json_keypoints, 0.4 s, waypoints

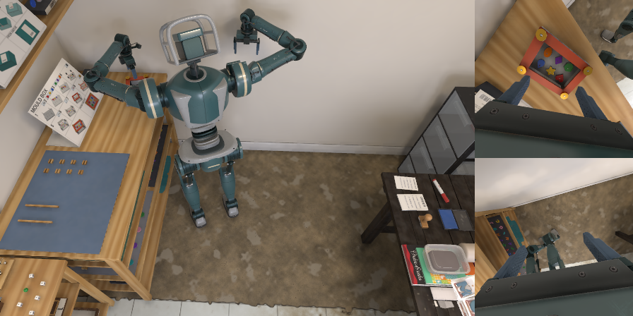R 331 -357 287, 1 1 -100, -39 -92 -1, 110. L 522 277 172, 0 1 -100, -98 -22 0, 90. Base. Camera -1105 201 1402, 55 -19 -81, -33 -94 0
{"right": {"points": [330.0, -357.6, 406.8, 356.6, -297.0, 287.4, 305.9, -416.7, 286.2]}, "left": {"points": [522.0, 276.0, 291.9, 468.0, 265.0, 171.8, 575.7, 289.5, 171.9]}, "base": [0.0, 0.0, 0.000]}

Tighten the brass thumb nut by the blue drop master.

{"done": true}
